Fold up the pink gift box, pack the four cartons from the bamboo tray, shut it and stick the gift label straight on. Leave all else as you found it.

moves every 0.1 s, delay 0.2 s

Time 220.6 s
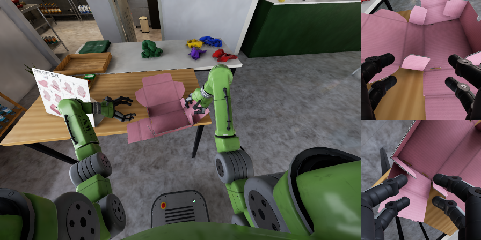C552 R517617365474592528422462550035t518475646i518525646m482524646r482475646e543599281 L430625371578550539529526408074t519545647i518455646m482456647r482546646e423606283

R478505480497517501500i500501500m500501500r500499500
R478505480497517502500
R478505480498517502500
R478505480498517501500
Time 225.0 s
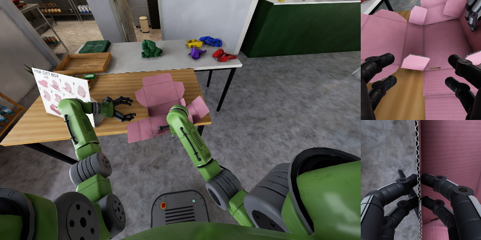C552 R491650350489594533471465589000t518491646i518507647m482507646r482492647e538615268 L430625371578550539530526408074t519545647i518455646m482456647r482546646e423607283

Ri500481490
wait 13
R497500499500506500500
R492500500500511500500
R490499501500513500500
R491499502500513500500
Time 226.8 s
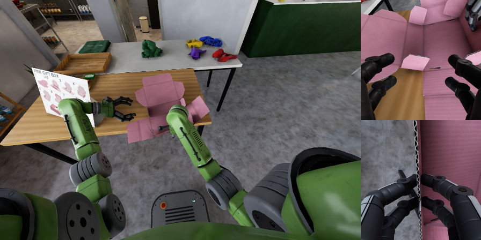C552 R491650350490594533474465590000t518492646i518506646m482506646r482493646e537615268 L430625371578550539530526408074t519545647i518455646m482456647r482546646e423607283

R495499501500508500500
hold
hold
hold
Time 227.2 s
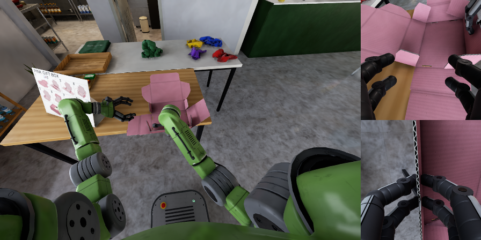C552 R487650351496594534489466593000t518492646i518506646m482506646r482493646e534613271 L430625371578549539530526408074t519545647i518455646m482456647r482546646e423607283

hold
Rt500506497i500490495m500491496r500510495 Lt500503500i500497500m500496500r500502500
Rt500501500i500499500m500499500r500501500
Rt500499500i500501500m500501500r500499500 Li500497500m500497500
Rt500498500i500502500m500502500r500499500
Rt500498499i500502499m500502499r500498499
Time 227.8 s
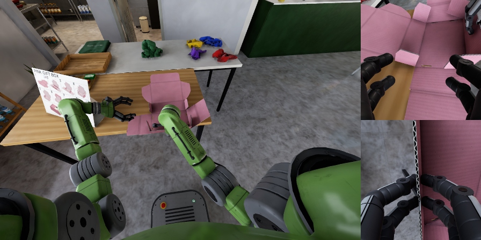C552 R487650351496594534489466593000t518491646i518507647m482507646r482492647e534613271 L430625371578549539530526408078t519548647i518453646m482453647r482547646e423607283

Rt500498500i500502500m500502500r500498500
Rt500492500i500510500m500509500r500491500
Rt500486500i500515500m500514500r500486500
Rt500482500i500519500m500519500r500482500
Rt500481500i500520500m500520500r500481500
